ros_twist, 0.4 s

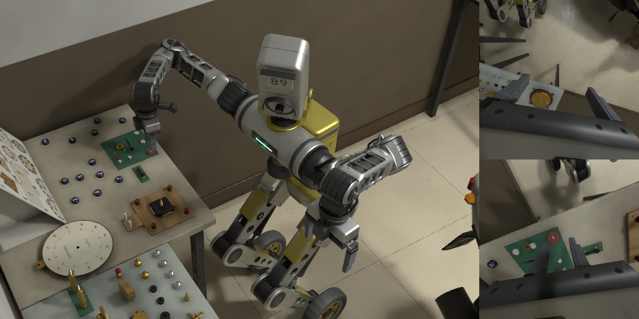R 308 -334 62, 0 1 -100, 25 97 1, 38. L 325 466 334, 0 0 -100, 0 100 0, 110. Base. Camera 1021 1009 1469, -45 -55 -70, -78 62 1

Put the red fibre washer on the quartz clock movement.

right_twist: {linear: {x: -0.005, y: -0.014, z: -0.043}, angular: {x: 0.00, y: 0.00, z: -0.02}}
right_gripper: {position: 0.038}
left_twist: {linear: {x: 0.000, y: 0.000, z: 0.000}, angular: {x: 0.00, y: 0.00, z: 0.00}}
left_gripper: {position: 0.110}
cmd_vel: {linear: {x: 0.000, y: 0.000}, angular: {z: 0.000}}
